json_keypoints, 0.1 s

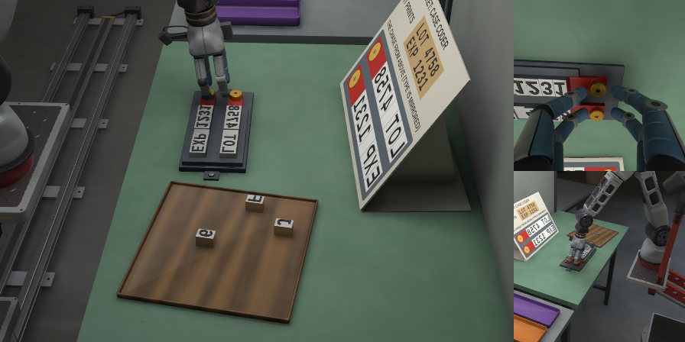R 699 239 49, 14 1 -99, -7 100 0, 35, tips 18 -25 147, 18 26 146, -18 25 146, -18 -25 147. Camera 857 -1201 927, -4 80 -60, 100 5 -1
{"arm": {"points": [681.6, 237.2, 168.2, 700.8, 211.6, 49.3, 696.7, 266.1, 49.5], "thumb": [18.3, -25.0, 146.7], "index": [18.4, 25.6, 146.3], "middle": [-18.4, 25.1, 146.2], "ring": [-18.4, -25.0, 146.5]}}

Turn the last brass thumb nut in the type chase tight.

{"arm": {"points": [681.5, 237.3, 168.1, 710.0, 221.4, 49.4, 683.9, 269.5, 49.4], "thumb": [18.3, -25.4, 146.5], "index": [18.4, 25.8, 146.6], "middle": [-18.4, 24.5, 145.6], "ring": [-18.4, -24.2, 145.9]}}
